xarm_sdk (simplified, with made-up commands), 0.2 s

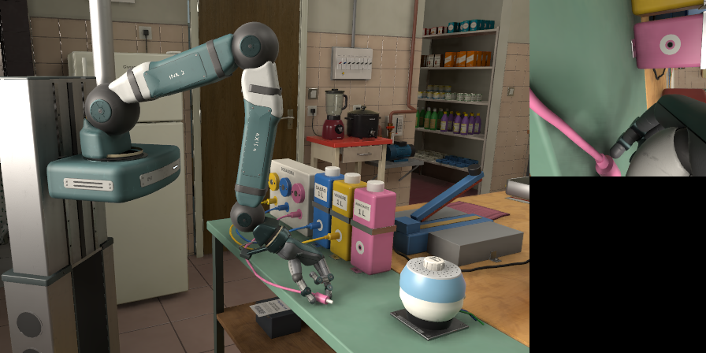R 527 12 14, 45 -46 -77, 72 70 0, 16, tips 15 25 124, 15 69 126, 6 44 74. Base. Camera 605 -914 488, -21 95 -22, 98 22 1
arm.set_servo_cartesian([526.9, 11.8, 14.3, 179.9, 40.0, 134.1])
arm.set_gripper_position(142)
arm.move_thumb(15.4, 25.1, 124.2)
arm.move_index(15.5, 68.7, 125.5)
arm.move_middle(6.2, 43.7, 74.0)
base.move(0.0, 0.0, 0.0)

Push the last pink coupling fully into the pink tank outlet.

arm.set_servo_cartesian([526.3, 11.2, 15.2, 179.8, 39.9, 134.1])
arm.set_gripper_position(78)
arm.move_thumb(15.4, 30.1, 124.2)
arm.move_index(15.4, 63.7, 125.5)
arm.move_middle(6.1, 43.9, 73.8)
